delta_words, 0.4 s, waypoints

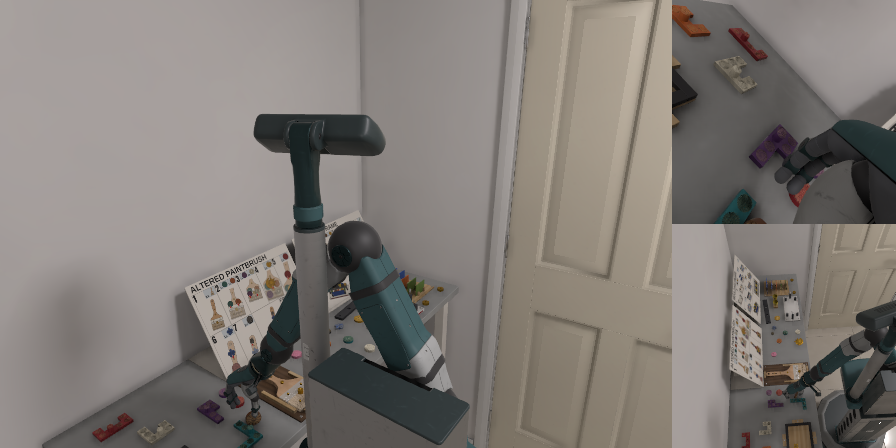R -258 816 951, 0 100 0, -84 0 54, 52, tips 15 13 124, 21 80 125, 4 81 125. Base. Camera 870, -1 33 94, 100 3 0

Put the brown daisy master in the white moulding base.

R left 6 down 15 away 11 tipaway 0 close 1t500500500i500499501 B500500500
